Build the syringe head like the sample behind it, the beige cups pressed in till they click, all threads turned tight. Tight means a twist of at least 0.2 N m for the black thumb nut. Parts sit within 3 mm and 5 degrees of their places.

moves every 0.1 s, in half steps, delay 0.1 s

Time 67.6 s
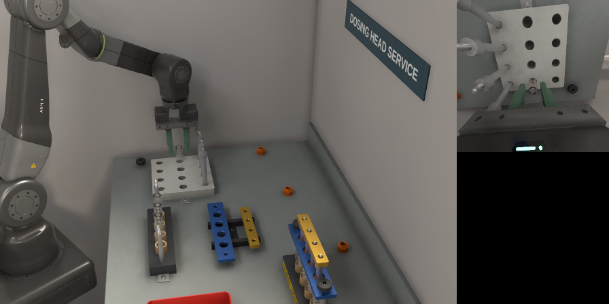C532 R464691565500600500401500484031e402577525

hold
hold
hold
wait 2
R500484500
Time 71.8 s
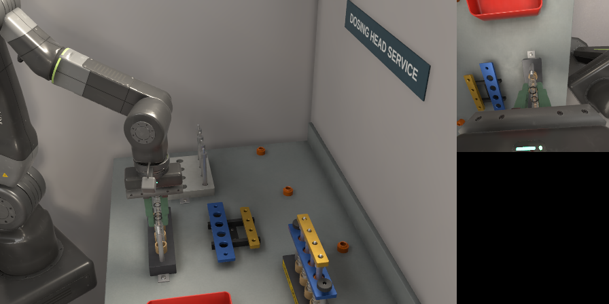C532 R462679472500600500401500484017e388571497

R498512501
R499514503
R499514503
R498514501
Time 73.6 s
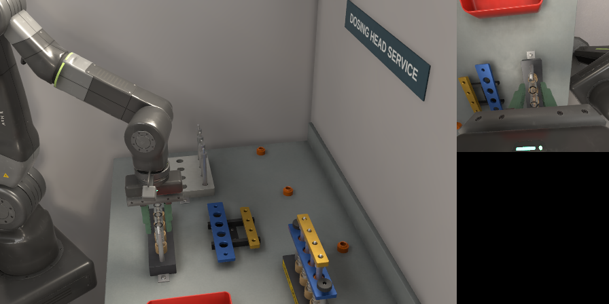C532 R462683472500600501401500484031e391571497

R519460504
R546464508501504502500
R578474513503508501500
R600484515504514500500
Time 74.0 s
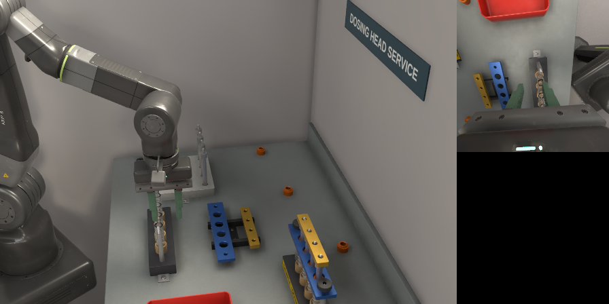C532 R469675473500600501401500486038e391571497

R607494517506516500500
R607500517506518500500
R606504515506520500500
R608508512506520500500
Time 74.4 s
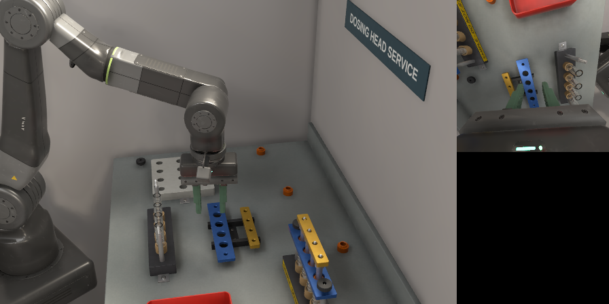C532 R492674476499600505400500499038e409576496

R607510511507520497500
R607512511507520497500
R604514509506518498500
R604518509506518498500
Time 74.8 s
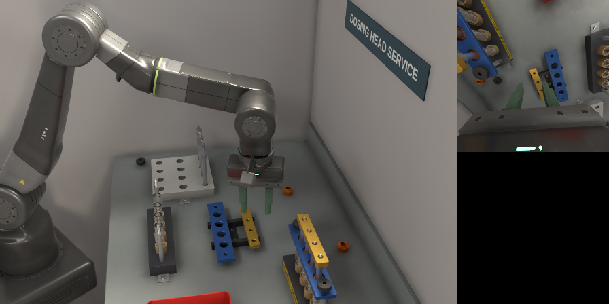C532 R516677478501599510401500514038e429584494

R605520507506520498500
R605524507507520497500
R605528505507520497500
R600532503505518496500
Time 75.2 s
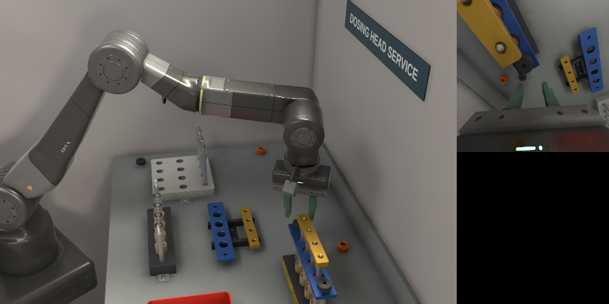C532 R539682479503599515404499527038e447597493

R595538502503514497500
R578542502503508497500
R556546500
R532540499
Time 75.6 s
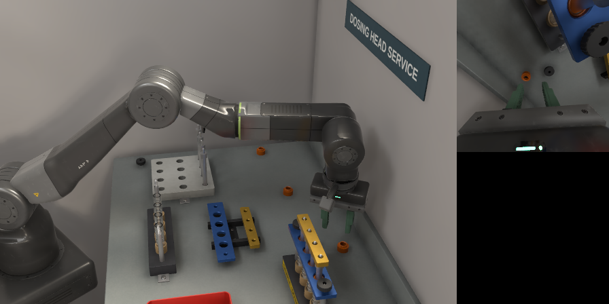C532 R558691480506598517407499536038e464616492

R511528500
R500516500
hold
hold
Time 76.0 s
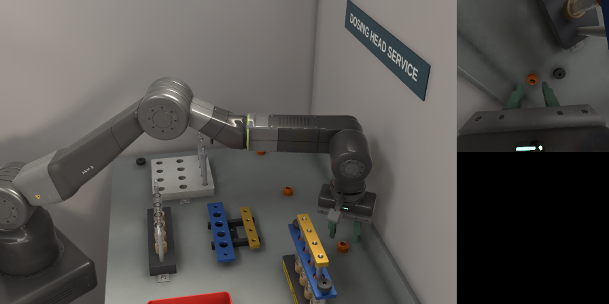C532 R561696480507598517407500536038e468622492

hold
hold
hold
R496496500
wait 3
R497504497
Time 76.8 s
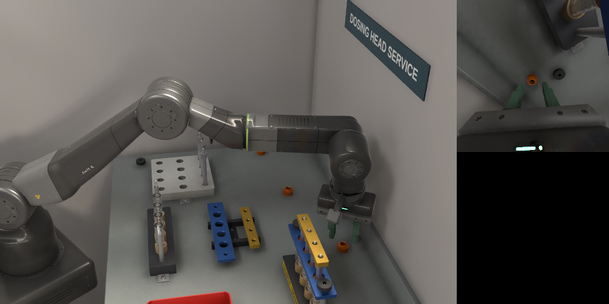C532 R561696479507598517407500536038e468622492

R497514497
R497524497
R497526499
R497520499
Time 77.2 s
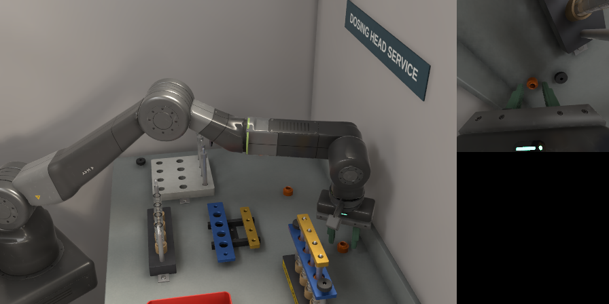C532 R561700479507598517407500536038e468623492

R496512501
R496504501
hold
R497498499
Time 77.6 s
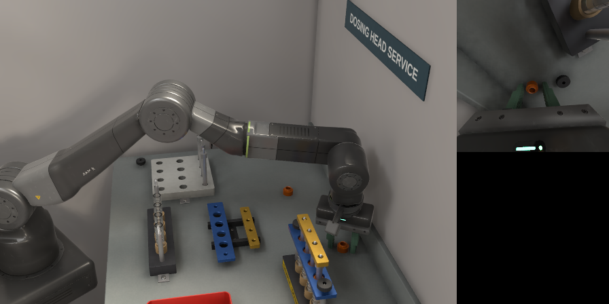C532 R560703479507598517407500536038e469623492

R497498499500500500462
hold
hold
hold
hold
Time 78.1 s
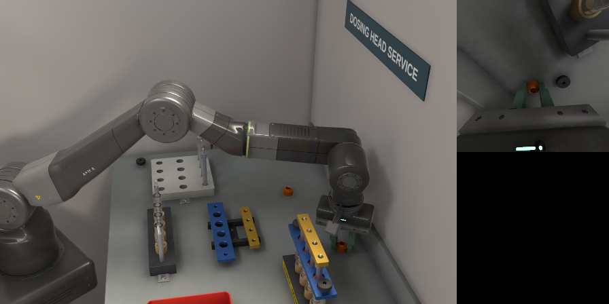C532 R560703479506598517407500536024e469623492

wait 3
R498484501
R496466501
R484442502
R468426506500498500500
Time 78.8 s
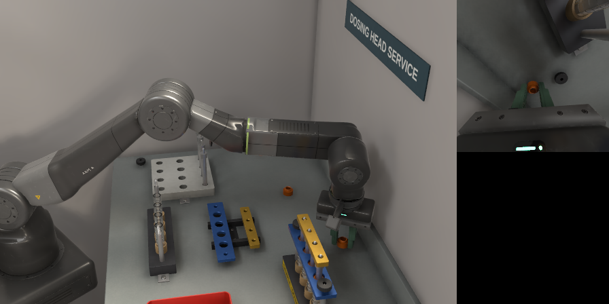C532 R560698479506598517407500536024e468622492

R446420510500492500500
R426426513500488500500
R412438516500486500500
R406450517500484500500
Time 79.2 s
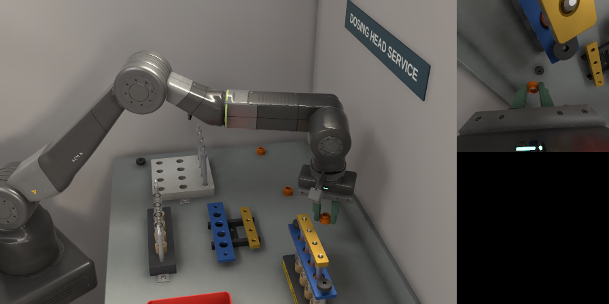C532 R548683481506598517405501530024e458608493

R402460518501482502500
R398464518501482502500
R396470518501484502500
R396474518500484500500
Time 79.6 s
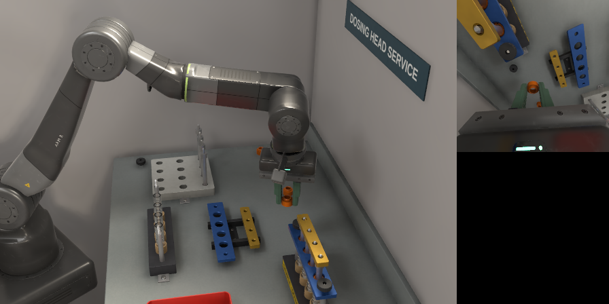C532 R527675485503598518402500518024e440592495

R396480518500482500500
R394482519498482501500
R395486521499484503500
R395488521501484502500
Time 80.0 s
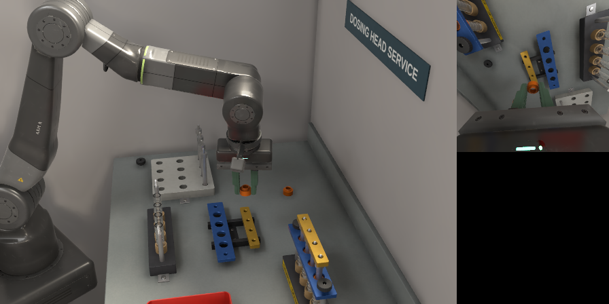C532 R505671490501598518400501505024e421580497

R394492519501482502500
R394494519500482500500
R395498521500484500500
R395502521500486500500
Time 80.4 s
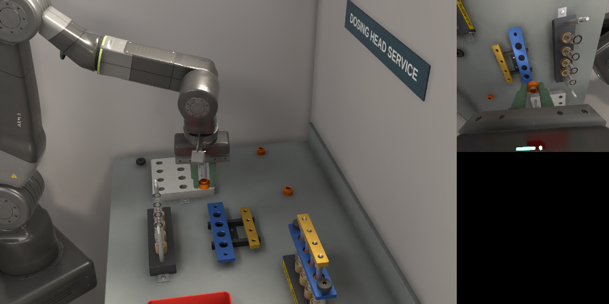C532 R482670494499598518400501492024e402574498

R400506519501488502500
R408512518501492502500
R428518513
R450522509500498500500
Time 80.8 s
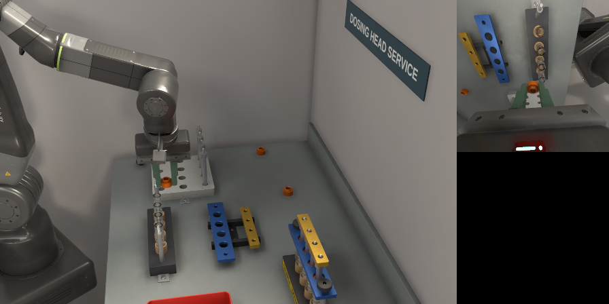C532 R462672498497598518401500485024e384571499

R474522506
R493520503
hold
R500504500
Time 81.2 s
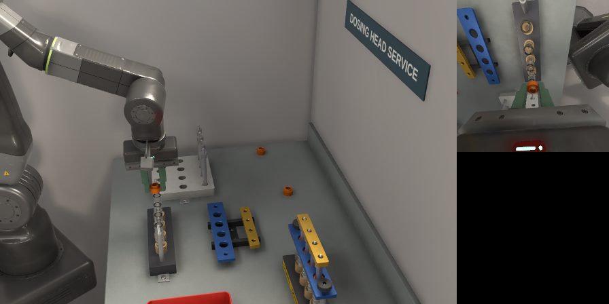C532 R457676499497598518401500484024e380570499

hold
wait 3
R501500502
hold
R501500502
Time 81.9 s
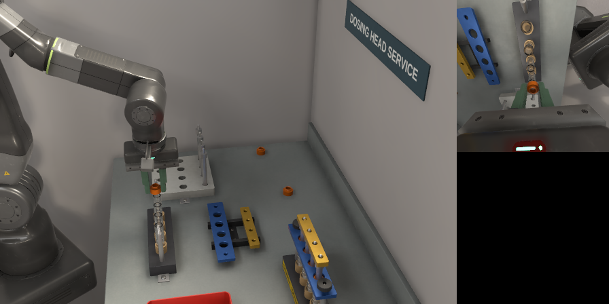C532 R457677499497598518401500484024e380570499

hold
R500500500
hold
R500502500
R500506500
R499512498
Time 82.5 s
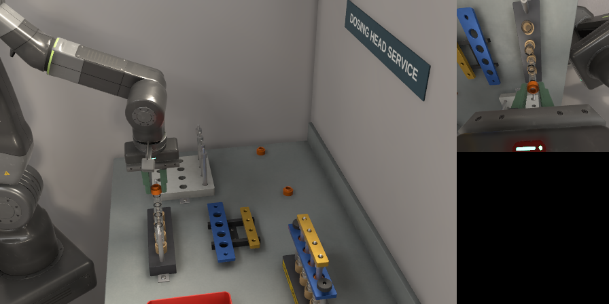C532 R458677499497598518401500484024e381570499

R499514498
R498514501
R499512503
R500510500
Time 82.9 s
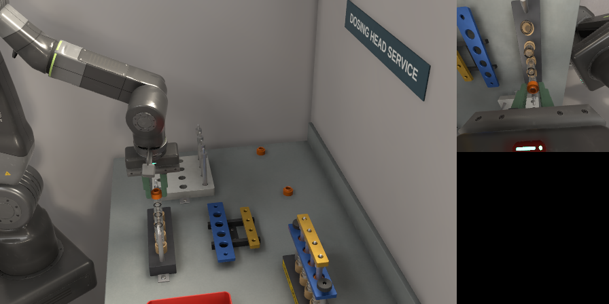C532 R458680498497598518401500484024e383570499

R500504500
R498500501
hold
hold
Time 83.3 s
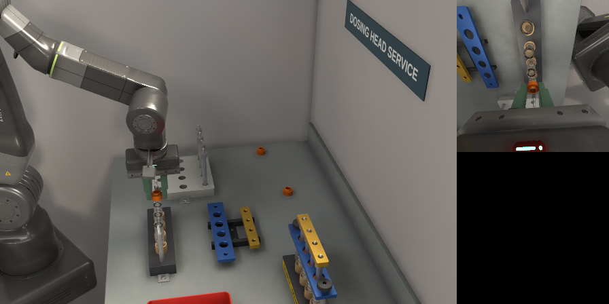C532 R458681498497598518401500484024e384571499

R498500501500500500515
hold
hold
hold
hold
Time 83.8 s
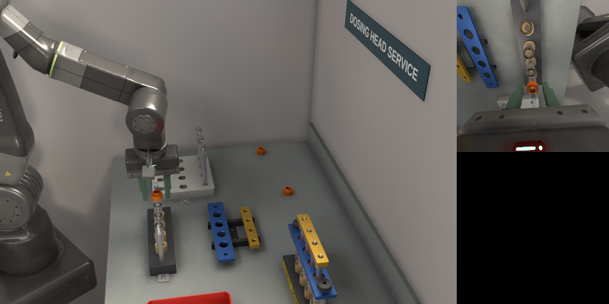C532 R458681498497598518401500484039e383571499

hold
R500492500
R500478500
R505458507
R511438517
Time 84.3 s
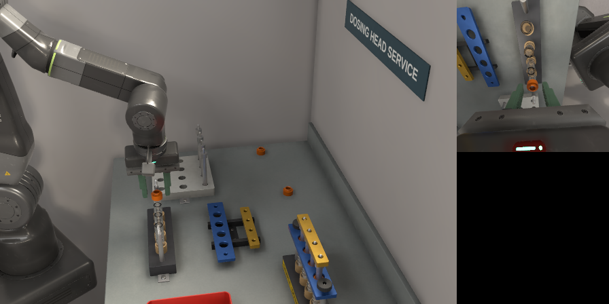C532 R458678498497598518401500484039e382570499

R525434538
R543444561503500501500
R556464579
R561480588503500501500
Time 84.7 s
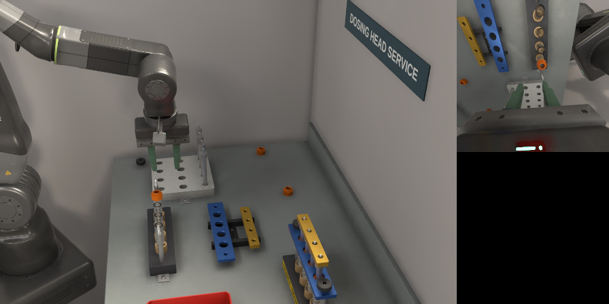C532 R465665508497598519401500484039e380570499

R562492590
R562500590504500500500
R562506590
R564512589
